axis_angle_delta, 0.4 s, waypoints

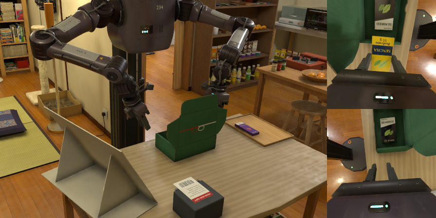R 379 -183 891, 1 43 -90, 100 -2 0, 30. L 434 137 879, -1 -14 -99, -100 5 0, 59. Base. Camera 1417 -823 1494, -75 53 -40, 56 83 3

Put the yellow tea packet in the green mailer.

right position: 0.0 -0.1 0.0; rotation: -0.57 -0.80 -0.17 0.1
left position: -0.3 -12.1 -1.6; rotation: -0.93 -0.29 -0.24 0.1; gripper: 5.6
base: 0.0 0.0 0.0
